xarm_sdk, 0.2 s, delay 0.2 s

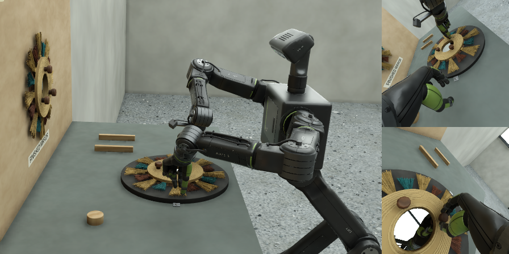R 402 -56 904, 1 0 -100, 33 -94 0, 20, tips 13 30 123, 23 64 125, 6 64 125, -10 43 56, -22 42 51. L 428 281 942, 1 0 -100, -26 96 0, 35, tips 16 -22 124, 23 -72 126, 7 -72 125, -10 -41 66, -21 -39 60. Base. Camera 508 1628 1580, -7 -95 -31, -100 6 6
right.set_servo_cartesian([401.9, -56.1, 904.4, 179.9, -0.4, 19.4])
right.set_gripper_position(173)
right.move_thumb(13.3, 29.9, 123.4)
right.move_index(23.2, 64.4, 124.8)
right.move_middle(6.1, 64.5, 124.9)
right.move_ring(-10.5, 42.9, 55.6)
right.move_little(-22.0, 41.8, 51.0)
left.set_servo_cartesian([428.1, 281.3, 942.0, -179.7, 0.2, -164.8])
left.set_gripper_position(307)
left.move_thumb(15.6, -22.0, 124.3)
left.move_index(23.4, -71.8, 125.8)
left.move_middle(6.6, -71.6, 125.4)
left.move_ring(-10.0, -40.6, 66.3)
left.move_little(-21.0, -39.3, 59.6)
base.move(0.0, 0.0, 0.0)

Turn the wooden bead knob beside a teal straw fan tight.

right.set_servo_cartesian([401.4, -56.4, 904.5, 179.7, -0.7, 18.2])
right.set_gripper_position(42)
right.move_thumb(19.2, 43.8, 119.4)
right.move_index(22.8, 57.2, 122.9)
right.move_middle(6.0, 57.6, 122.4)
right.move_ring(-10.7, 43.1, 55.2)
right.move_little(-21.6, 41.9, 51.2)
left.set_servo_cartesian([428.3, 281.0, 941.6, -179.7, 0.2, -164.8])
left.move_thumb(15.4, -22.2, 124.3)
left.move_index(24.1, -72.0, 125.8)
left.move_middle(6.6, -71.5, 125.4)
left.move_little(-20.7, -39.3, 59.7)
